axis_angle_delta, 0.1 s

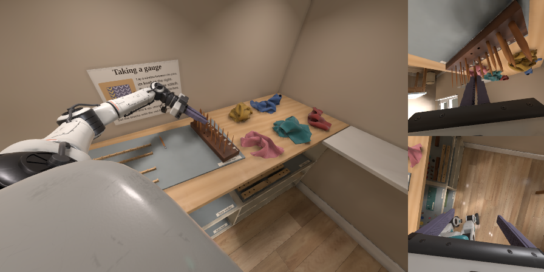R 274 -280 331, 15 4 -99, -29 -95 -8, 128. L 552 436 153, 50 -66 -56, 81 58 5, 7. Base. Head 42 41. Camera 132 57 545, 56 51 -66, 67 -74 0

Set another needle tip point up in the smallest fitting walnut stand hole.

right position: 0.0 0.0 0.0
left position: 0.2 -0.3 -1.2; rotation: -0.88 -0.03 0.48 5.5; gripper: 0.0
base: 0.0 0.0 0.0
head: -0.1 0.0
